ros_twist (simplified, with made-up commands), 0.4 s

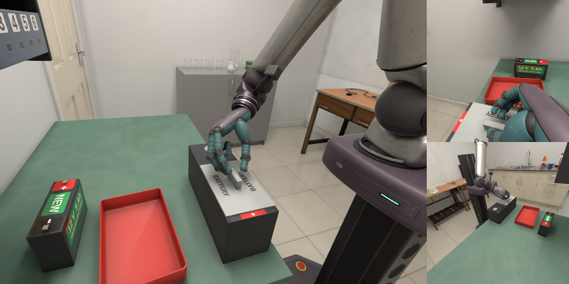R 406 -71 158, 0 67 -74, 100 0 0, 22, tips 15 28 124, 24 65 125, 6 66 125, -10 40 66, -22 39 60. Base. Camera 591 269 410, -32 -83 -46, -94 33 6

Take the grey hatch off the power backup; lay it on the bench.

twist: {linear: {x: 0.000, y: -0.002, z: -0.033}, angular: {x: 0.00, y: 0.00, z: 0.00}}
gripper: {position: 0.022}
thumb: {thumb_x: 0.000, thumb_y: 0.000, thumb_z: 0.000}
index: {index_x: 0.000, index_y: 0.000, index_z: 0.000}
middle: {middle_x: 0.000, middle_y: 0.000, middle_z: 0.000}
ring: {ring_x: 0.000, ring_y: 0.000, ring_z: 0.000}
little: {little_x: 0.000, little_y: 0.000, little_z: 0.000}
cmd_vel: {linear: {x: 0.000, y: 0.000}, angular: {z: 0.000}}
